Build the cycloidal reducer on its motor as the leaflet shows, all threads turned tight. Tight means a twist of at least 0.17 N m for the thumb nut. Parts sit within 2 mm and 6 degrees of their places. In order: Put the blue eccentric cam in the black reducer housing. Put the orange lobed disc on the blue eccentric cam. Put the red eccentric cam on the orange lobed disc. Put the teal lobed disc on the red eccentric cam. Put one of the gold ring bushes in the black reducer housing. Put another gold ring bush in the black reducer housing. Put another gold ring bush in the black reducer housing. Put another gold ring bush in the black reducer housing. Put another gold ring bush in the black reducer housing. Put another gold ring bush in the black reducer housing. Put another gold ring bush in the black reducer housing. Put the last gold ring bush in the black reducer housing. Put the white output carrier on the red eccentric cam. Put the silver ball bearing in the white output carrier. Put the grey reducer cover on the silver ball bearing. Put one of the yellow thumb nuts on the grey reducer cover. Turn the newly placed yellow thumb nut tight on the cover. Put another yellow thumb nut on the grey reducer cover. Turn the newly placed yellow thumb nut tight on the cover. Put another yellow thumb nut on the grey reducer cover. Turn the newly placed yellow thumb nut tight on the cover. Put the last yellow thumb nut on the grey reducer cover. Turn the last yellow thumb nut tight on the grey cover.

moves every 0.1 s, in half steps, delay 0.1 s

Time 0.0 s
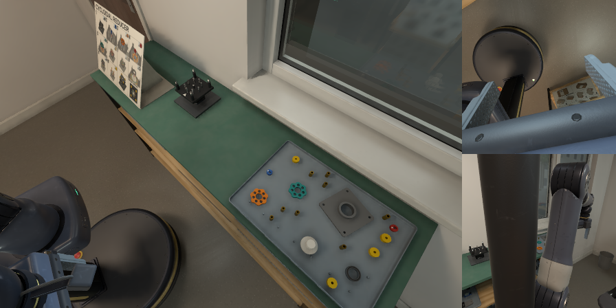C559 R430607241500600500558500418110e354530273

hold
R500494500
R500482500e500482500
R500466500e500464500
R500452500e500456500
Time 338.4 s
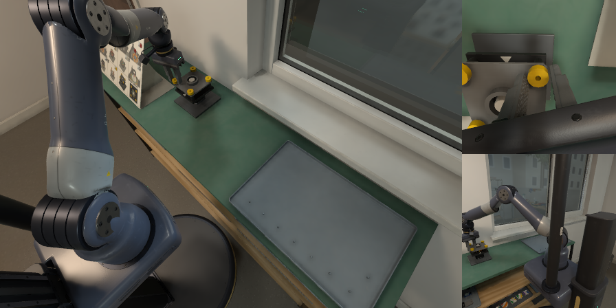C559 R432645421500600500411500545030e425545346

R502498497502550501489
R502498497502598501500
R503498495500616500500
R502498494500616500500
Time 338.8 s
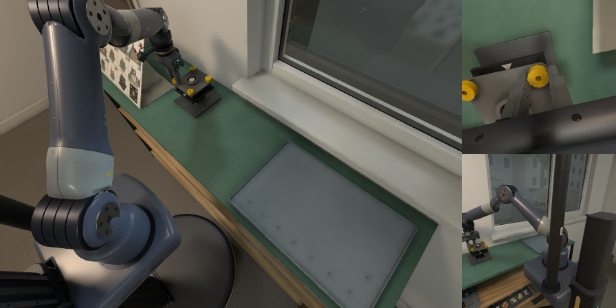C559 R432645421500600500432500574024e425545346

R502498494500618500494
R502498494500618500500
R500498493500616500500
R500498493500616500500
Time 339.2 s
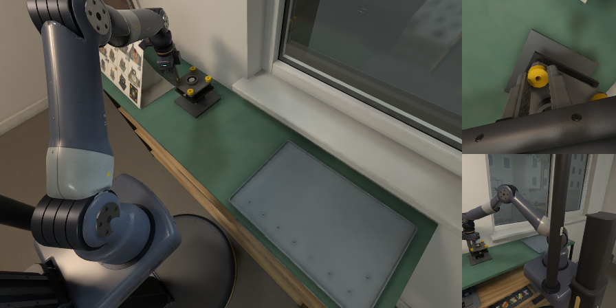C559 R432645420500600500513500599024e425545346

R500498493500616500500
R497498493500618500500
R497498493500616500500
R497498493500616500500
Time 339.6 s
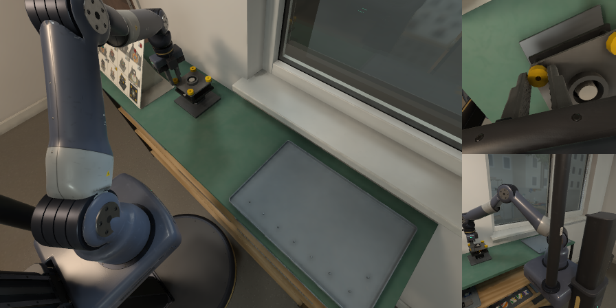C559 R432645419500600500585500553024e425544345

R496498495500618500500
R496498495500616500500
R497498498500616500500
R497498498500616500500
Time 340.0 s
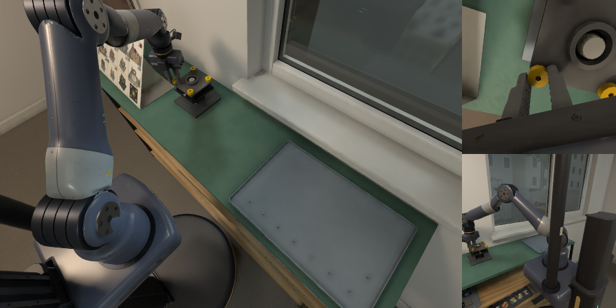C559 R431645419500600500595500468024e425544345

R497498498500618500500
R497498498500608500510
R499498497500566500506
R499498497500514500500
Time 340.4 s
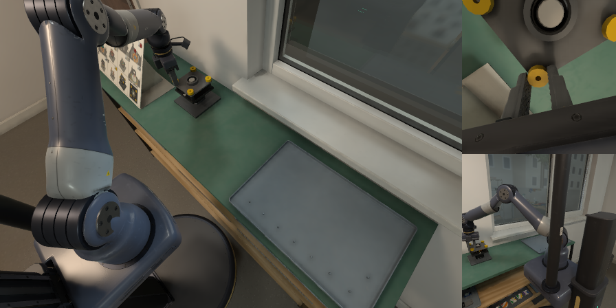C559 R431645420500600500538500408024e425544346

R499498497500454500500
R501498496500406500500
R502498494500388500500
R503498495499384502500
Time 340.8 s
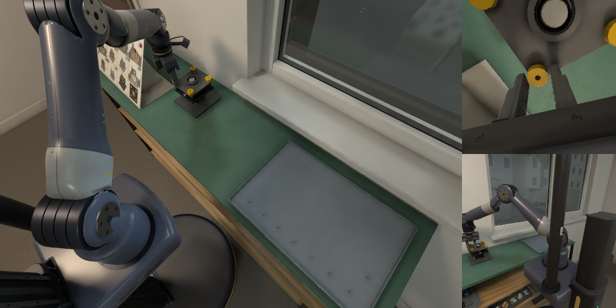C559 R431645419500600500561500421030e425544345

R502498497499384502500
R504498498500384500500
R504498498500382500500
R504498498500382500500
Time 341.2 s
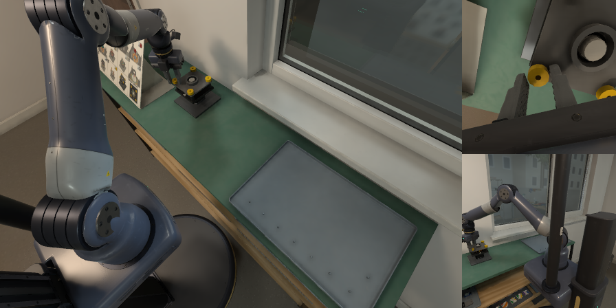C559 R431645419500600500600500495030e425544345

R503498499500384500500
R503498499500384500500
R503498499500384500500
R503498499500384500500
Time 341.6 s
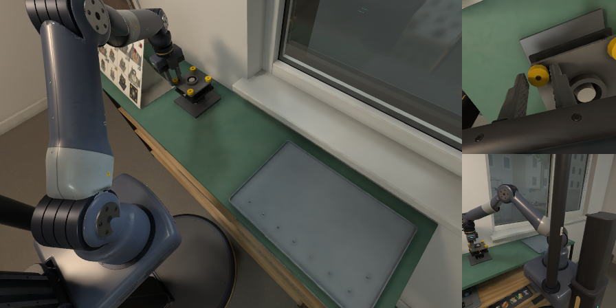C559 R432645419500600500567500574030e425544345

R502498501500384500500
R500498500500384500500
R499498502500384500500
R499498502500382500500
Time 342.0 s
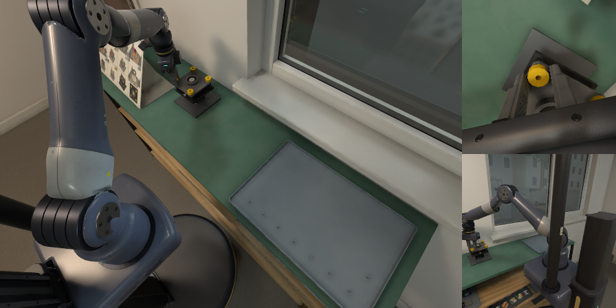C559 R432645420500600500486500599030e425545346

R497498501500384500500
R498498499500392500500
R498498499500432500500
R499498497500476500500
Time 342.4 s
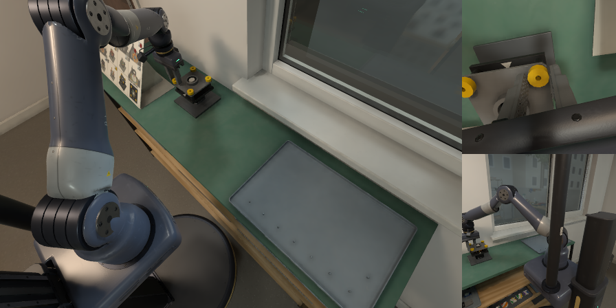C559 R432645421500600500416500554030e425545346

hold
hold
R501498498502550501489
R502498497502598501500
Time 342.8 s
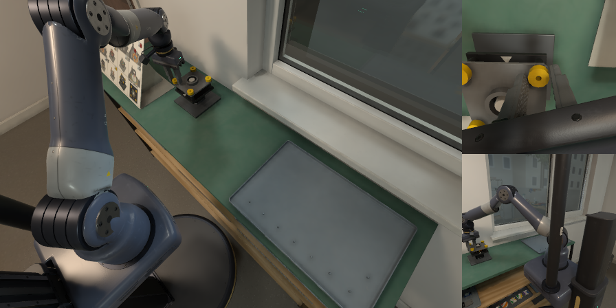C559 R432645421500600500411500545030e425545346

R502498494500616500500
R502498494500616500500
R500498493500616500500
R500498493500618500494
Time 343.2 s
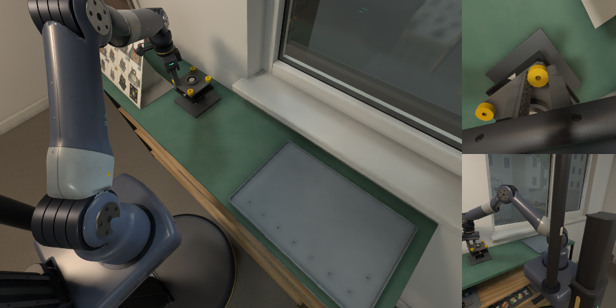C559 R432645420500600500469500595024e425545346

R500498493500616500500
R500498493500618500500
R497498493500618500500
R497498493500618500500
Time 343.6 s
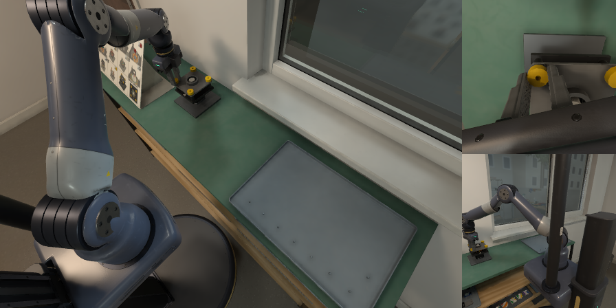C559 R432645420500600500554500584024e425544345

R496498495500616500500
R496498495500614500500
R496498495500616500500
R496498495500618500500
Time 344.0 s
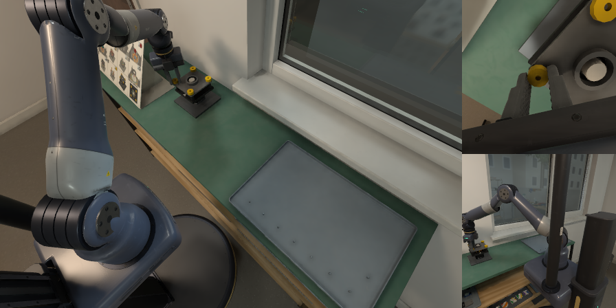C559 R431645419500600500599500512024e425544345

R497498498500618500500
R497498498500618500500
R497498498500616500500
R498498499500606500510
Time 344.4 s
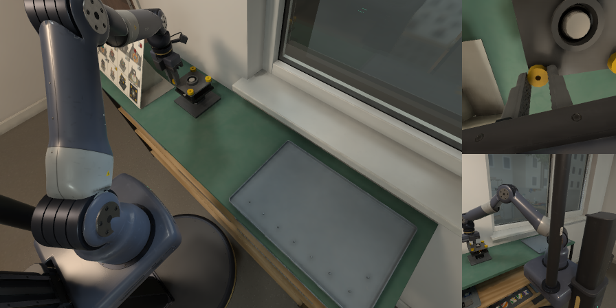C559 R431645419500600500572500431024e425544345

R498498499500566500506
R499498497500514500500
R501498496500454500500
R502498494500408500500
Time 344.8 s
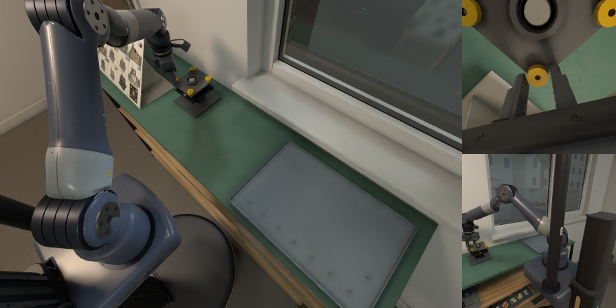C559 R430645420500600500531500405030e425545346

R503498495500388500500
R502498497500384500500
R502498497500382500500
R504498498500382500500
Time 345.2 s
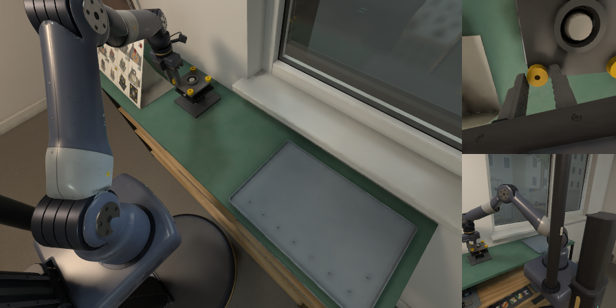C559 R431645419500600500588500453030e425544345

R504498498500384500500
R504498498500384500500
R503498499500384500500
R503498499500384500500
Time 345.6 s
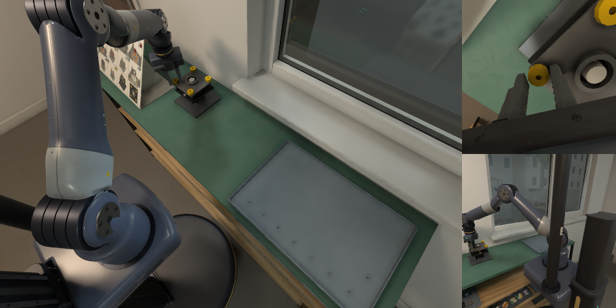C559 R432645419500600500592500539030e425544345

R503498499500384500500
R502498501500384500500
R502498501500384500500
R500498500500384500500
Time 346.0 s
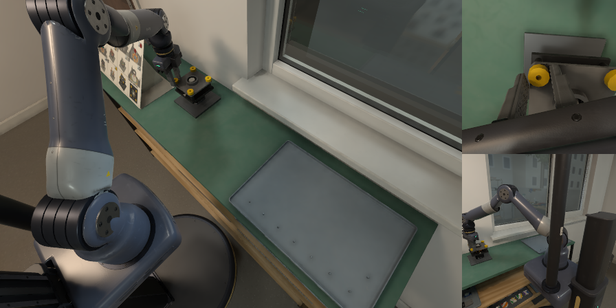C559 R432645420500600500529500596030e425545346

R500498500500384500500
R499498502500384500500
R497498501500384500500
R498498499500390500500
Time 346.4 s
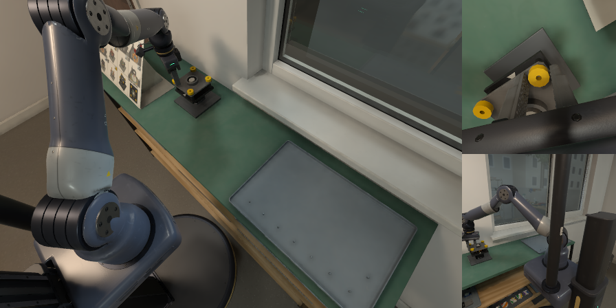C559 R432645420500600500445500584030e425545346

R498498499500434500500
R499498497500476500500
hold
hold
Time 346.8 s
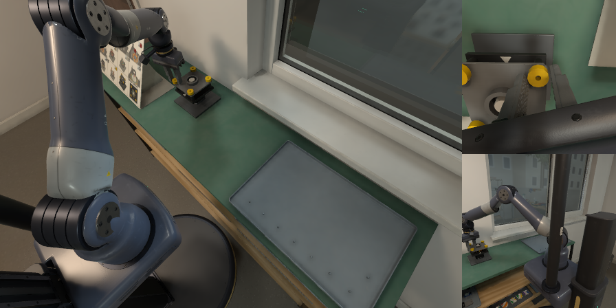C559 R432645421500600500411500545030e425545346

R501498498500550500489
R502500497500598500500
R503500495500614500500
R502498494500616500500
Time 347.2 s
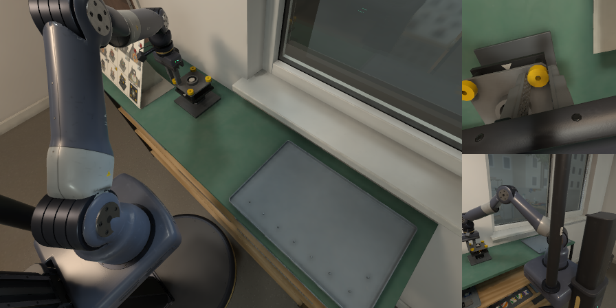C559 R432645421500600500432500574024e425545346

R502498494501616498500
R500498493501618498495
R500498493500616500500
R500498493500616500500
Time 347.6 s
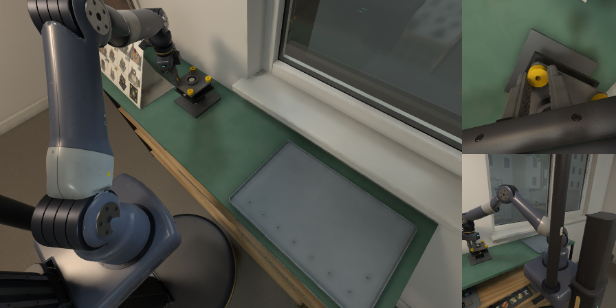C559 R432645420500600500514500599023e425545346

R499498494500618500500
R497498493500618500500
R497498493500614500500
R496498495500616500500
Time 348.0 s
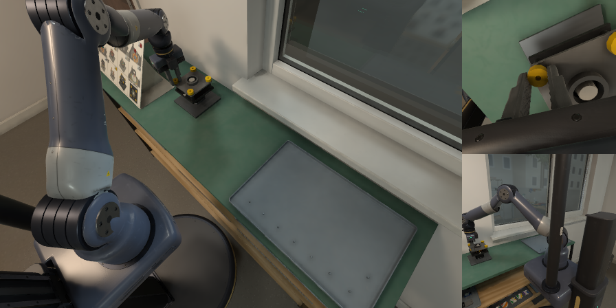C559 R432645419500600500585500553023e425544345

R496498495500618500500
R498498496500616500500
R497498498500616500500
R497498498500618500500
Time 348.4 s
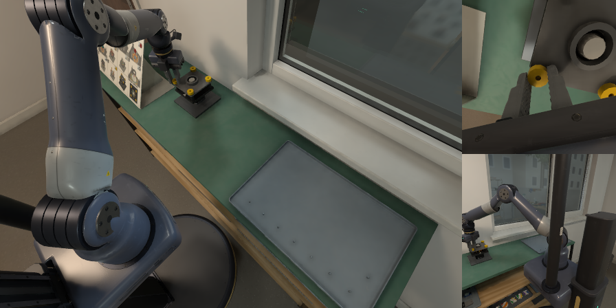C559 R431645419500600500595500469023e425544345

R497498498500616500500
R498498499500608500510
R498498499500566500507
R499498497500514500500
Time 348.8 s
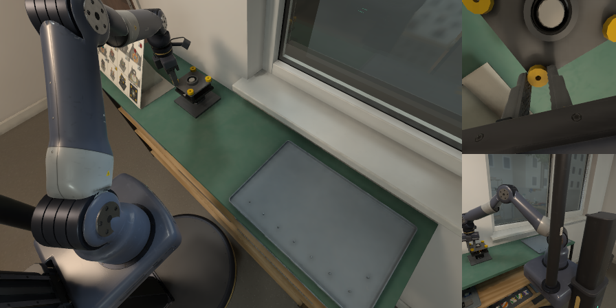C559 R431646420500600500538500408026e425545346

R501498496500454500500
R501498496500408500500
R502498497500386500500
R503498495500384500500
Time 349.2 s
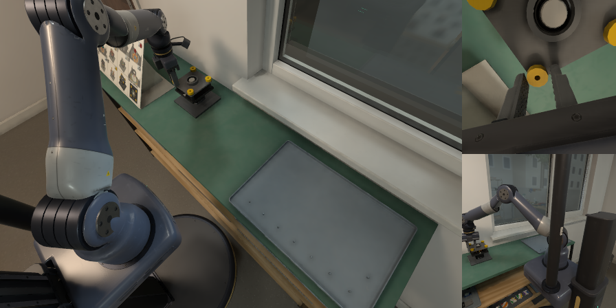C559 R431646419500600499561500420030e425545346

R503498495500384500500
R502498497500384500500
R504498498500384500500
R504498498500384500500
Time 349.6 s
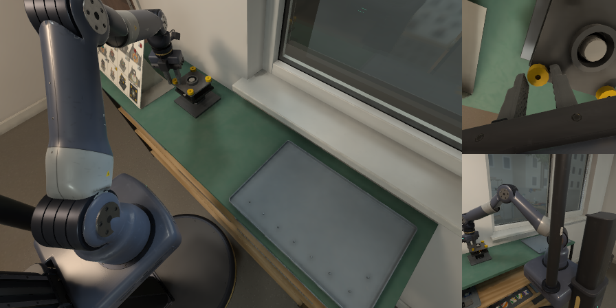C559 R431646419500600500600500496030e425544345

R503498499500382500500
R503498499500382500500
R504498501500384500500
R502498501500384500500
